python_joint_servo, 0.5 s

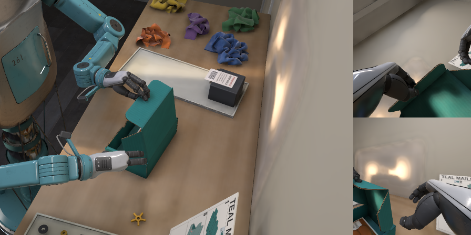R joints 31 35 -10 95 77 -51 8, 575 -212 1048, 18 72 -67, 93 10 35, 51, tips 15 14 124, 21 79 126, 4 80 125. L joints 54 17 -81 108 -47 -78 85, 540 -17 1090, 89 -11 -45, -44 5 -89, 0, tips 15 -41 124, 20 -56 126, 5 -56 125. Torso joints 356. Base. Camera 838 -804 1883, -16 68 -72, 95 30 7
right.servo_j([0.541, 0.613, -0.180, 1.654, 1.339, -0.898, 0.134])
right.gripper.move(0.051)
right.move_thumb(0.015, 0.014, 0.124)
right.move_index(0.021, 0.079, 0.126)
right.move_middle(0.004, 0.080, 0.125)
left.servo_j([0.951, 0.294, -1.415, 1.892, -0.827, -1.355, 1.478])
left.gripper.move(0.000)
left.move_thumb(0.015, -0.041, 0.124)
left.move_index(0.020, -0.056, 0.126)
left.move_middle(0.005, -0.056, 0.125)
torso.move(0.356)
base.move(0.000, 0.000, 0.000)

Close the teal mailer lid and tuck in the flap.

right.servo_j([0.543, 0.612, -0.181, 1.649, 1.341, -0.898, 0.131])
right.move_index(0.021, 0.080, 0.126)
right.move_middle(0.004, 0.079, 0.125)
left.servo_j([0.942, 0.291, -1.398, 1.904, -0.672, -1.376, 1.426])
left.gripper.move(0.017)
left.move_thumb(0.015, -0.028, 0.124)
left.move_index(0.020, -0.066, 0.125)
left.move_middle(0.005, -0.067, 0.125)
